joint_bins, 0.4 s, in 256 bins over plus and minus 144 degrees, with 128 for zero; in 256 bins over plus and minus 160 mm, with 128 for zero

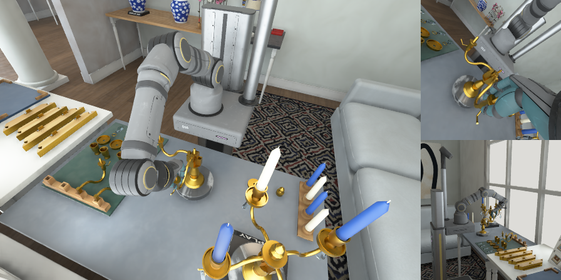R joints 8 53 24 68 -4 102 -162, 450 43 176, -7 7 -99, -99 8 8, 9, tips 10 27 105, 20 48 105, 6 49 106. Torso joints 572. Base. Camera 721 212 656, -69 -20 -70, -34 94 7

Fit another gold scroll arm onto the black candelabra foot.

127 131 128 125 128 130 128 0 128 128 128 128 128 128 128 128 128 128 128 128 128
